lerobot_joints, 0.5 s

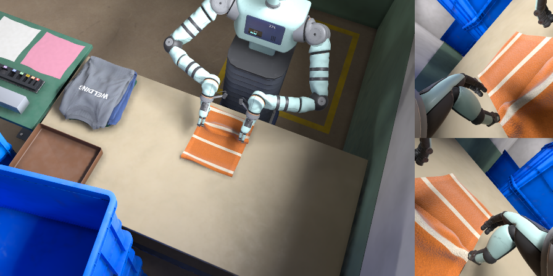R joints 48 43 -58 108 54 -94 98, 487 -128 888, -2 0 -100, 100 0 -2, 48, tips 13 9 104, 18 69 105, 3 70 105. L joints 49 34 -57 104 54 -100 101, 486 79 888, -3 0 -100, -100 0 3, 48, tips 13 -9 105, 17 -70 105, 3 -70 105. Torso joints 302. Base. Camera 1490 206 2671, -45 -14 -88, -38 93 5
{"right_j1.pos": 48.2, "right_j2.pos": 42.8, "right_j3.pos": -58.2, "right_j4.pos": 108.0, "right_j5.pos": 53.9, "right_j6.pos": -93.6, "right_j7.pos": 98.3, "right_grip.pos": 60, "right_thumb_x.pos": 12.8, "right_thumb_y.pos": 8.6, "right_thumb_z.pos": 104.0, "right_index_x.pos": 17.7, "right_index_y.pos": 69.5, "right_index_z.pos": 104.8, "right_middle_x.pos": 3.5, "right_middle_y.pos": 69.8, "right_middle_z.pos": 105.0, "left_j1.pos": 49.0, "left_j2.pos": 33.5, "left_j3.pos": -57.0, "left_j4.pos": 104.1, "left_j5.pos": 53.6, "left_j6.pos": -100.2, "left_j7.pos": 100.5, "left_grip.pos": 60, "left_thumb_x.pos": 12.6, "left_thumb_y.pos": -8.7, "left_thumb_z.pos": 104.6, "left_index_x.pos": 17.5, "left_index_y.pos": -69.6, "left_index_z.pos": 105.3, "left_middle_x.pos": 3.0, "left_middle_y.pos": -69.7, "left_middle_z.pos": 105.4, "t1.pos": 301.8, "forward.pos": 0.0, "left.pos": 0.0, "turn_left.pos": 0.0}

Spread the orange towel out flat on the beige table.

{"right_j1.pos": 43.4, "right_j2.pos": 42.5, "right_j3.pos": -60.4, "right_j4.pos": 108.0, "right_j5.pos": 45.4, "right_j6.pos": -89.2, "right_j7.pos": 98.7, "right_grip.pos": 60, "right_thumb_x.pos": 13.0, "right_thumb_y.pos": 8.3, "right_thumb_z.pos": 104.0, "right_index_x.pos": 17.5, "right_index_y.pos": 69.8, "right_index_z.pos": 105.2, "right_middle_x.pos": 3.5, "right_middle_y.pos": 70.2, "right_middle_z.pos": 105.1, "left_j1.pos": 44.9, "left_j2.pos": 32.5, "left_j3.pos": -60.3, "left_j4.pos": 103.8, "left_j5.pos": 45.3, "left_j6.pos": -96.4, "left_j7.pos": 101.6, "left_grip.pos": 60, "left_thumb_x.pos": 12.7, "left_thumb_y.pos": -8.0, "left_thumb_z.pos": 104.8, "left_index_x.pos": 18.0, "left_index_y.pos": -70.5, "left_index_z.pos": 105.8, "left_middle_x.pos": 3.5, "left_middle_y.pos": -69.9, "left_middle_z.pos": 104.6, "t1.pos": 301.7, "forward.pos": 0.0, "left.pos": 0.0, "turn_left.pos": 0.0}
